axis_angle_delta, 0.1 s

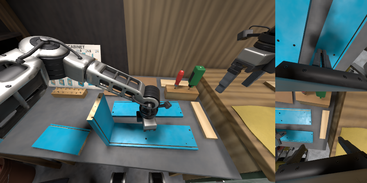R 360 -330 261, 0 0 -100, 26 -97 0, 110. L 322 -40 36, 0 0 -100, -100 -9 0, 6. Base. Head 0 44. Camera 120 0 464, 72 0 -69, 0 -100 0

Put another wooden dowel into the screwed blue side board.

right position: 0.1 0.0 0.0; rotation: -0.58 0.80 0.15 0.2
left position: 0.1 0.1 -0.4; rotation: 0.88 0.38 0.28 0.2; gripper: 0.0
base: 0.0 0.0 0.0
